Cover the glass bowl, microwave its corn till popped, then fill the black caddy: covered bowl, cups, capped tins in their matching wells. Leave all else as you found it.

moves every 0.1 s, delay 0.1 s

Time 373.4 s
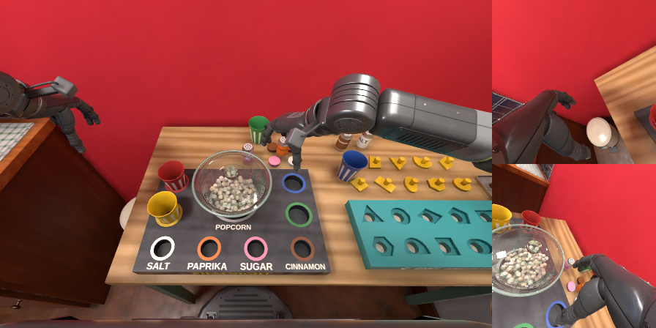C552 R533601339499600500442499581094t515492624i524601625m506602626r490540566l479539559e619562290 L402594345501600500517500401086t515503624i524402625m506403625r490460566l479461559e378589263 E500552

R557500516500507499500
R557499515500508499500
R555499515500508500500
R556499516500508500500
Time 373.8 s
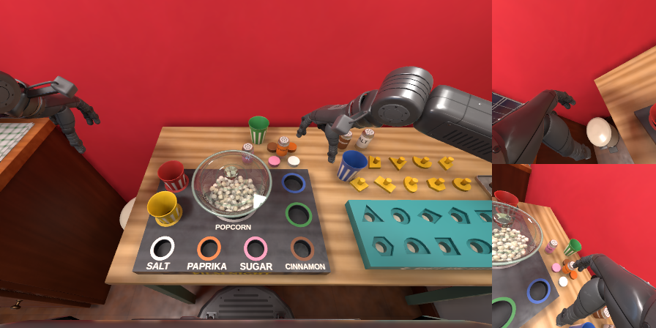C552 R553601345500600500450500586094t515492624i524601625m506602626r490540566l479539559e629561277 L402594345500600500517500401086t515503624i524402625m506403625r490460566l479461559e377589263 E500552

R556499516500508500500e515493473
R556501515500508500500
R553509514500507500500
R548520513500507499500
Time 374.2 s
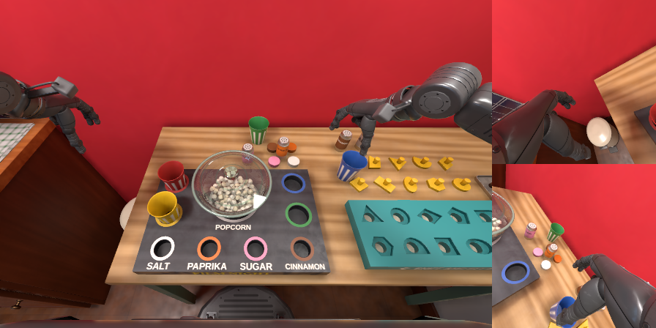C552 R576603351499600500459500591094t515492624i524601625m506602626r490540566l479539559e634559267 L402594345500600500517500401086t515503624i524402625m506403625r490460566l479461559e377589263 E500552

R534532510500505499500
R520541505500503500500
R508537502
R502526500
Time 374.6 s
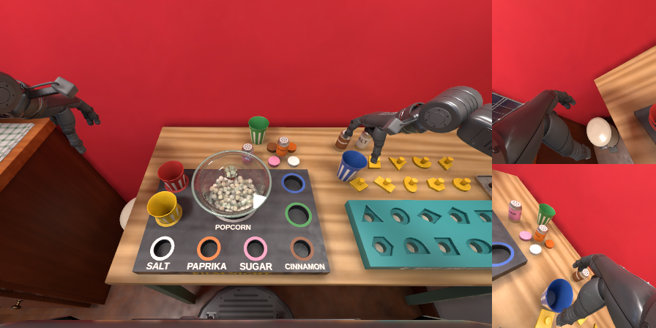C552 R586617354499600499464500593094t515492624i524601625m506602626r490540566l479539559e634563264 L402594345500600500517500401086t515503625i524402625m506403625r490460566l479461559e377589263 E500552

R499513499
hold
hold
hold
R500499500
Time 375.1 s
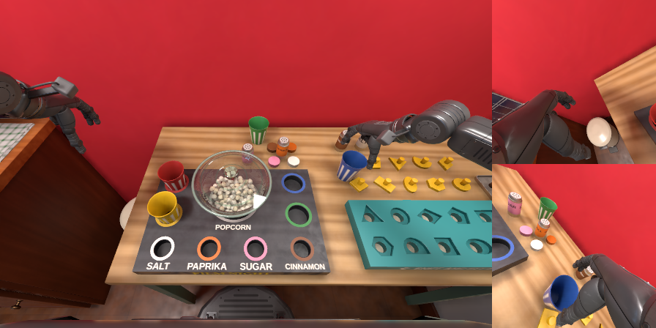C552 R586621354500600500464500593094t515492624i524601625m506602626r490540566l479539559e634564264 L402594345500600500517500401086t515503625i524402625m506403625r490460566l479461559e377589263 E500552

hold
R501503499t500505500i500495500m500496500
R503509498
R504515498t500505500i500496500m500496500
R503519498t500504500i500496500m500495500
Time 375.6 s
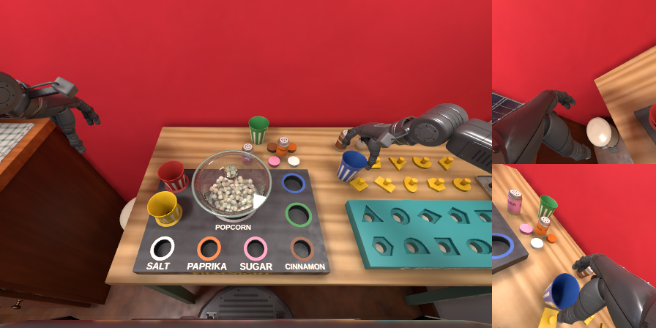C552 R587625354500600500464500593085t515497624i524596625m506598625r490540566l479539559e634564264 L402594345500600500517500401086t515503625i524402625m506403625r490460566l479461559e377589263 E500552

R502520499t500505500i500495500
R501516499t500505500m500495500
R500510499t500505500i500496500m500495500
Rt500505500i500495500m500495500
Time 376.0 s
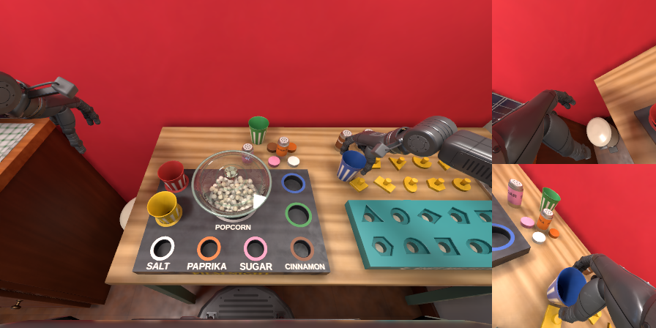C552 R588632354500600500464500593074t515503624i524591625m506592625r490540566l479539559e634566264 L402594345500600500517500401086t515503625i524402625m506403625r490460566l479461559e377589263 E500552

Rt500505500m500495500
Rt500504500i500496500m500495500
Rt500504500i500495500m500495500
Rt500499500i500500499m500495500
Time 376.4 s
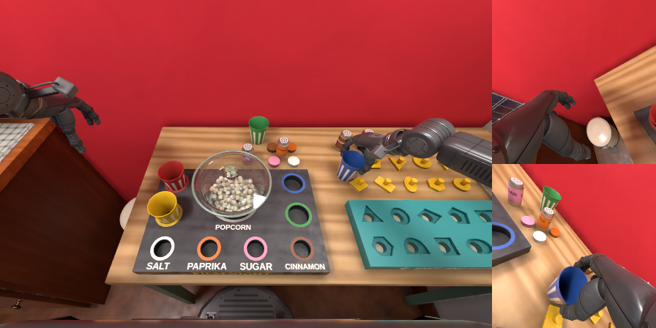C552 R588632354500600500464500593064t515507624i524586625m506586626r490540566l479539559e634567264 L402594345500600500517500401086t515503625i524402625m506403625r490460566l479461559e377589263 E500552

Rt500499500i500501500m500495500
Rt500503500i500499500m500499500
Rt500509500i500497500m500499499r500500498l500500498
Ri500496500r500500497
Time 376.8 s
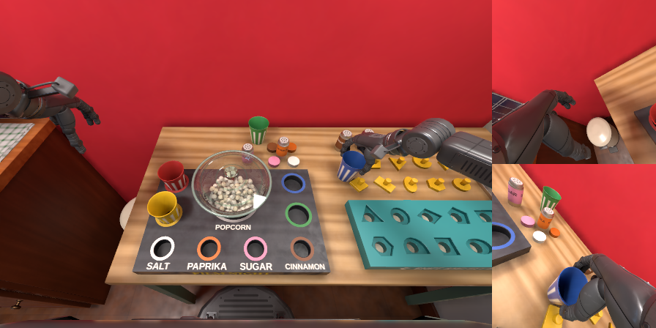C552 R588632354500600500464500593064t515507624i524586625m506585626r490540565l479539559e634567264 L402594345500600500517500401086t515503625i524402625m506403625r490460566l479461559e377589263 E500552

Rm500497499l501500497
Rt501506500i500496500r500500497
R500499500r500500497l501501498
R499499500l500501498
R499499500
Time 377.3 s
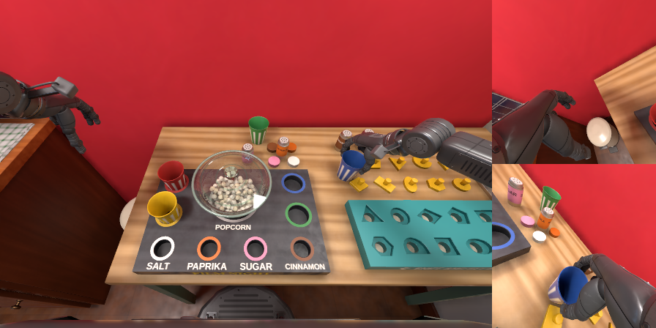C552 R588632354500600500464500593063t515508624i524586625m506585625r491540561l479540555e633567264 L402594345500600500517500401086t515503624i524402625m506403625r490460566l479461559e377589263 E500552

Ri499496500r499501499l500501498
hold
hold
R500489499
R498477499
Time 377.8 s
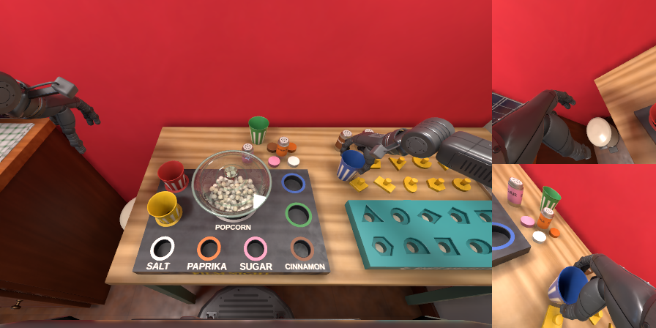C552 R587631354500600500464500593063t515508624i524586625m506585625r490541560l479541554e634566264 L402594345500600500517500401086t515503625i524402625m506403625r490460566l479461559e377589263 E500552

R491466497e502489499
R481463495500499500500e501488502
R467474491
R455488488500498500500
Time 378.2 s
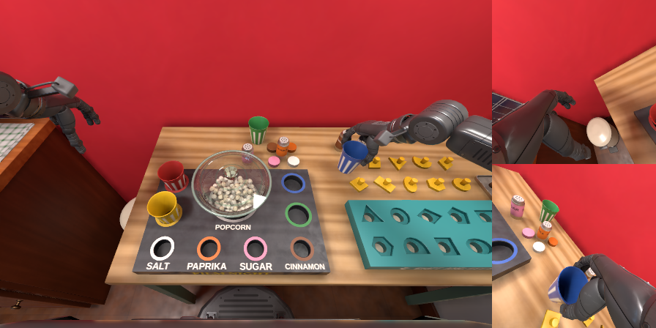C552 R577618351500600500463500593063t515508624i524586625m506585625r490541560l479541553e634563265 L402594346500600500517500401086t515503625i524402625m506403625r490460566l479461559e377589263 E500552

R449497487500498500500
R450500487500498500500
R450501487500498500500
R451501487500497500500
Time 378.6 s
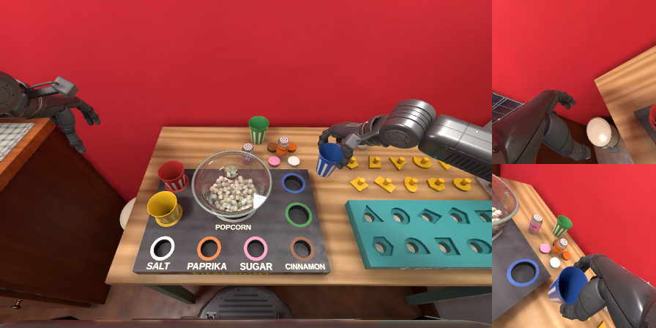C552 R556618346500600500460500592063t515508624i524586625m506585625r490541560l479541553e629566274 L402594345500600500517500401086t515503625i524402625m506403625r490460566l479461559e377589263 E500552

R453500487e483507526
R458500488500498500500e481505526
R467500491
R478500493
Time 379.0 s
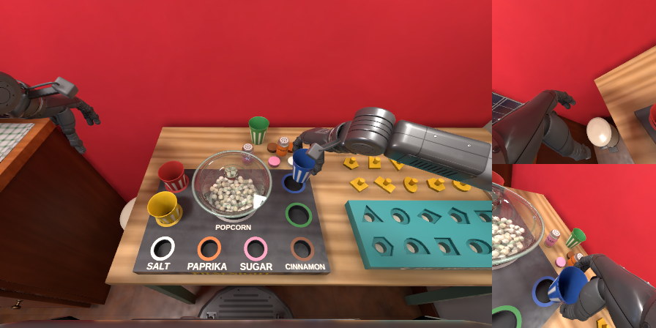C552 R542618342500600500458500591063t515508624i524586625m506585625r490541560l479541553e623569284 L402594345500600500517500401086t515503624i524402625m506403625r490460566l479461559e378589263 E500552

R490499496
R498499498
hold
hold
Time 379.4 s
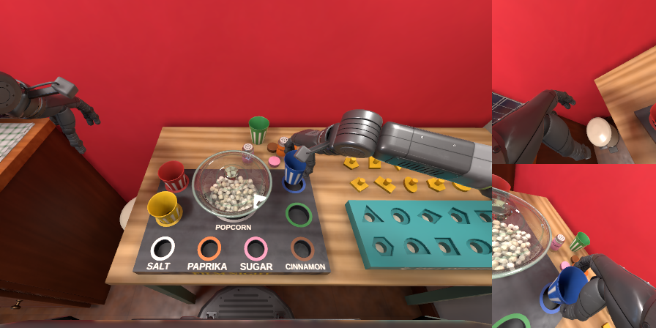C552 R539618341500600500458500591063t515508624i524586625m506585625r490541560l479541553e621569285 L402594345500600500517500401086t515503625i524402625m506403625r490460566l479461559e378589263 E500552

hold
hold
R504506496
R507513493
R506517494t499506500r500501499
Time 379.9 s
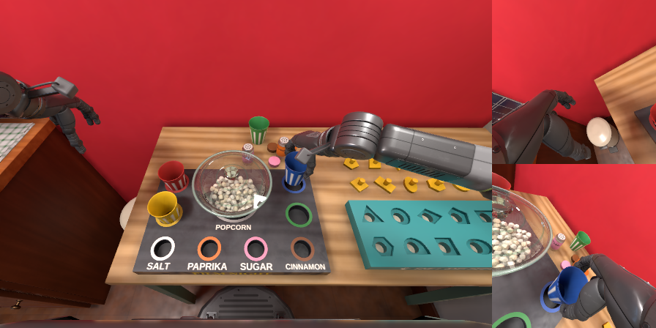C552 R540621340500600500458500591063t515508624i524586625m506585625r490541560l479541553e622570284 L402594345500600500517500401086t515503625i524402625m506403625r490460566l479461559e378589263 E500552

R503517497
R501516499
R500514499
R500508499
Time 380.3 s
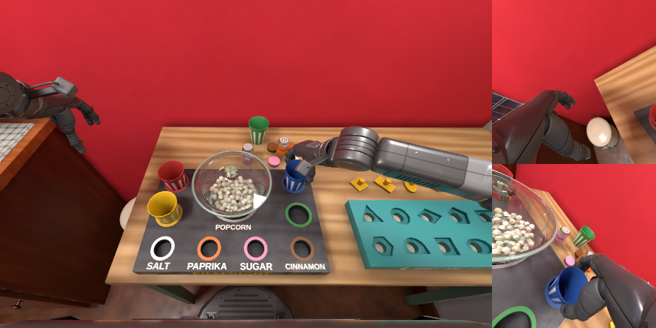C552 R541628340500600500458500591063t514508624i524586625m506585625r490542559l479541553e622574283 L402594345500600500517500401086t515503624i524402625m506403625r490460566l479461559e378589263 E500552

R501503499
hold
hold
hold
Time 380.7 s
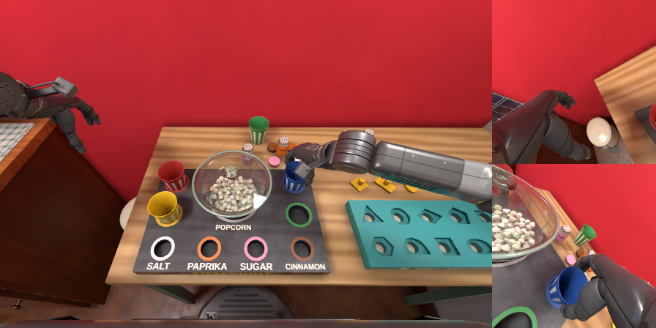C552 R541629340500600500458500591063t514508624i524586625m506585625r490542559l479541553e622574282 L402594345500600500517500401086t515503625i524402625m506403625r490460566l479461559e378589263 E500552

Rt501504500i500497500m500498500
Rt500501500i500499500m500499500
Rt500499500i500501500m500501500
Rt500499500i500501500m500501500
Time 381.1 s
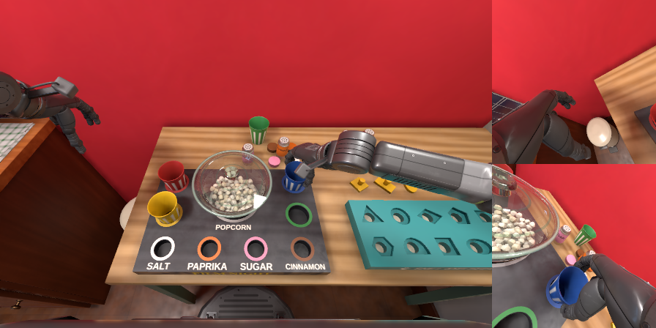C552 R541629340500600500458500591064t514507624i524587625m506586625r490542559l479541553e622574282 L402594345500600500517500401086t515503625i524402625m506403625r490460566l479461559e378589263 E500552

Rt500498500i500502500m500502500
Rt500497500i500503500m500503500
Rt500494500i500506500m500506500r500500501l500500501
Rt501489500i500510500m500511500r500500502l500498503
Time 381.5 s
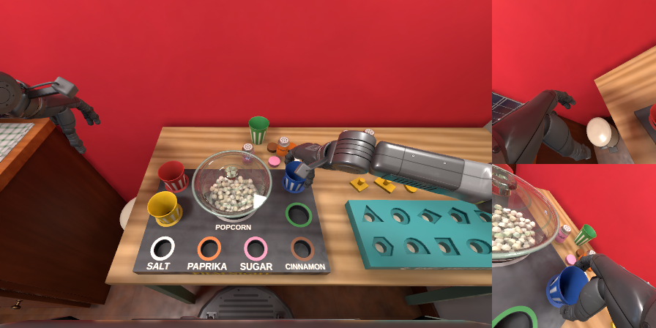C552 R541629340500600500458500591071t514504624i524590625m506589625r490542559l478541553e622574282 L402594345500600500517500401086t515503625i524402625m506403625r490460566l479461559e378589263 E500552

Rt501488500i500508501m500512500
Ri500507500r500500502l500500502
Ri500504500r500500502l501500502
hold
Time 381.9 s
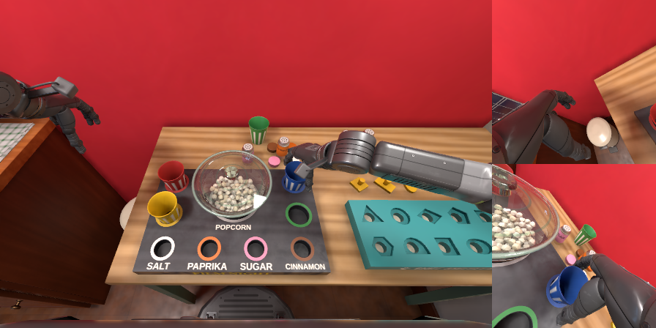C552 R541629340500600500458500591094t515492624i524601625m506601625r490542562l479539557e622574282 L402594345500600500517500401086t515503625i524402625m506403625r490460566l479461559e378589263 E500552

Rr500500502l500500502
Rr500500502l500500502
R500497499r500500502
R500488500
R499477503r500499501
R493473516500499500500r500499501
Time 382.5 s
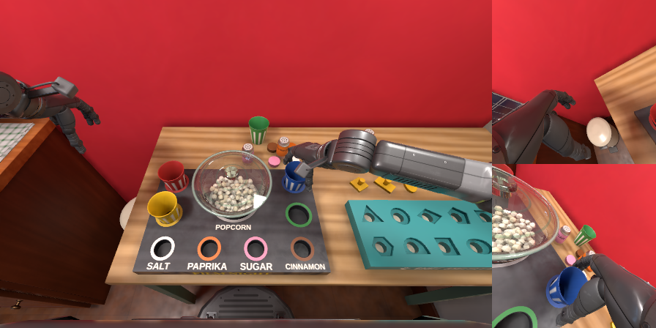C552 R541626340500600500458500591094t515492624i524601625m506601625r490542565l478539559e622572283 L402594345500600500517500401086t515503625i524402625m506403625r490460566l479461559e378589263 E500552

R485475531500498500500e482490525
R479482543500498500500r500499501e474492532
R477490548500498500500
R477494549500498500500
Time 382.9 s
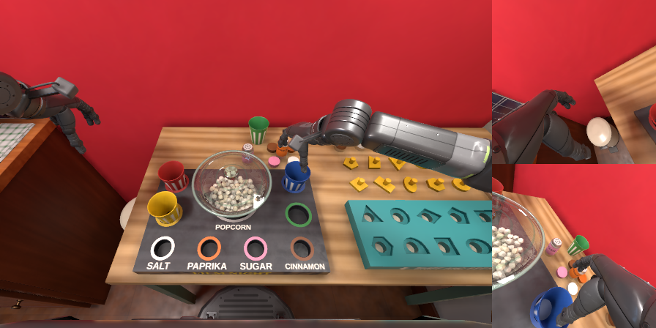C552 R534617354500600500456500590094t515492624i524601625m506601625r490540566l478539559e612569295 L402594345500600500517500401086t515503625i524402625m506403625r490460566l479461559e378589263 E500552

R477493549501497500500
R478493548
R477493549501498501500
R477493549501498500500e455494524
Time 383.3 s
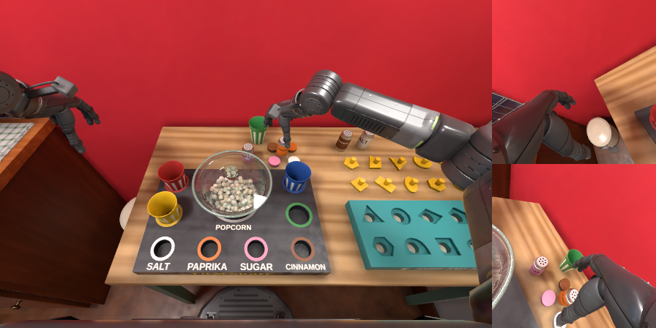C552 R524615374500600499453501588094t515492624i524601625m506601625r490540566l478539559e596569306 L402594345500600500517500401086t515503625i524402625m506403625r490460566l479461559e378589263 E500552

R478496548501498500500e452493522
R480503544501498500500
R484512537501498500500
R491517522
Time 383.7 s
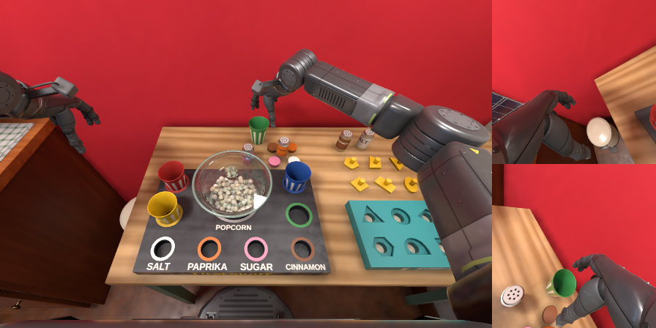C552 R515615394500600499450501587094t515492624i524601625m506601625r490540566l478539559e576567314 L402594345500600500517499401086t515503625i524402625m506403625r490460566l479461559e378589262 E500552

R498518508
R502512500
hold
hold
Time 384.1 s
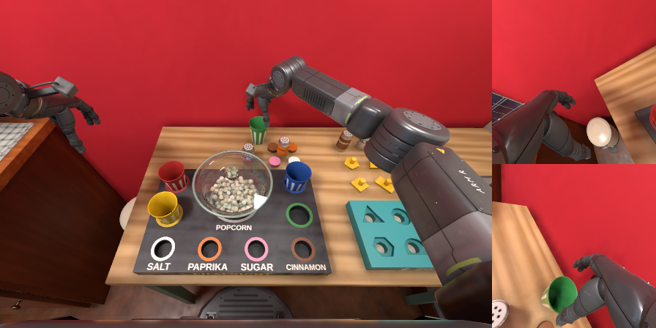C552 R513621398500600500449500586094t515492624i524601625m506601625r490540566l478539559e573570314 L403594345500600500517500401086t515503625i524402625m506403625r490460566l479461559e378589262 E500552

R500500499
R500501499t500502500i500497500m500497500
R503506497t500505500i500495500m500495500
R505512495i500495500m500495500
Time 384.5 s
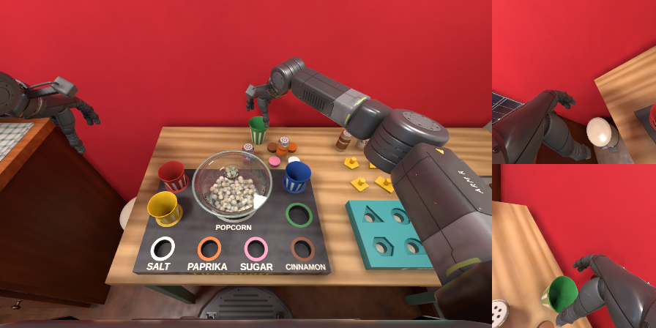C552 R513622398500600500450500586091t515493625i524599626m506600625r490540566l478539559e573571314 L402594345500600500517499401086t515503624i524402625m506403625r490460566l479461559e378589262 E500552

R506517495t500504500i500495500m500495500
R504519496t500504500i500495500m500495500
R502518498t500505500i500495500m500495500
R500513499i500495500m500495500
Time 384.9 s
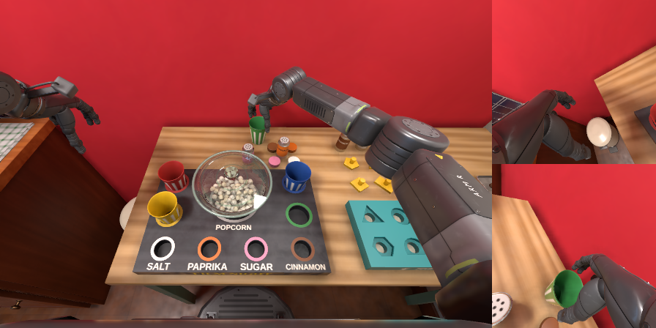C552 R515629396500600500450500586079t515499625i524593625m506593625r490540566l478539559e574575313 L403594345500600500517500401086t515503625i524402625m506403625r490460566l479461559e378589263 E500552

R500505499t500504500i500495500m500495500
R501501498t500504500i500495500m500495500
Rt500504500i500495500m500495500
Rt500504500i500495500m500495500
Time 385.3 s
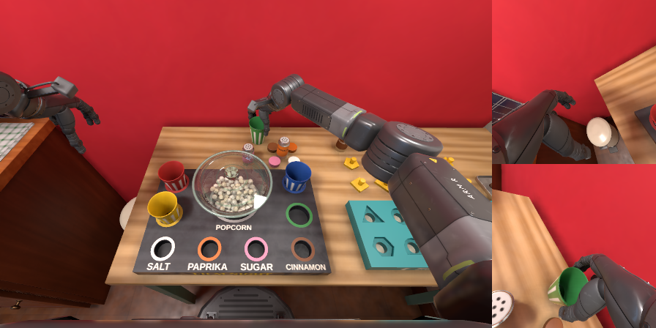C552 R515632396500600500450500586068t515504625i524587625m506587625r490540566l478539559e574576313 L403594345501600500517499401086t515503625i524402625m506403625r490460566l479461559e378589262 E500552

Rt500504500i500495500m500495500
Rt500499500i500501500m500495500
Rt500502500i500499500m501500500
Rt500507500i499498500m500499500r500501498l501500499
Rr500500497l501500497
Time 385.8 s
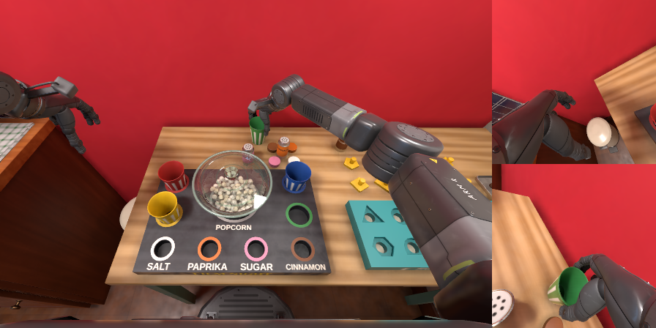C552 R515632396500600500450500586065t515505624i524585625m506584625r490540566l478539559e573576313 L403594345500600500517500401086t515503625i524402625m506403625r490460566l479461559e378589262 E500552

Ri500496500m500497500
Rr500500497
Rr500500497l500500498
Rl500500498
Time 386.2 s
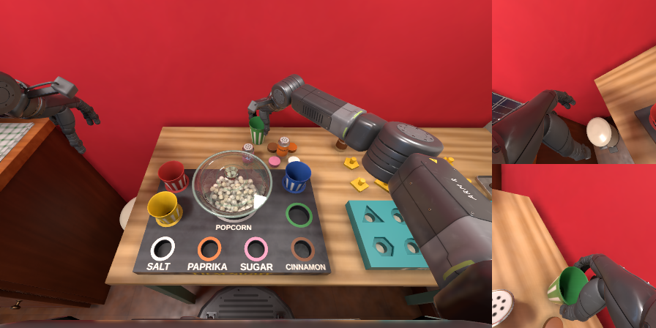C552 R515632396500600500450500586063t515506624i524585626m506584625r490540562l479540556e573576313 L403594345500600500517500401086t515503624i524402625m506403625r490460566l479461559e378589262 E500552

hold
Ri499496500r500501498l500501498
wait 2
R502487499
R502474499
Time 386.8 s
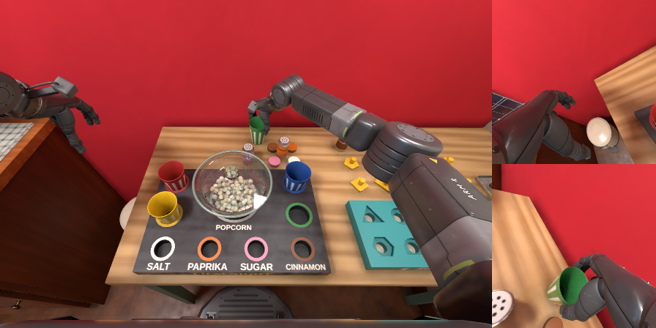C552 R515631396500600500450500586063t515506624i524585626m506584626r490541559l479541553e574575313 L403594345500600500517499401086t515503625i524402625m506403625r490460566l479461559e378589262 E500552

R501459499e506479503
R501452496e507475504
R504448490500497500500e514475501
R507451480500493500500e523478497
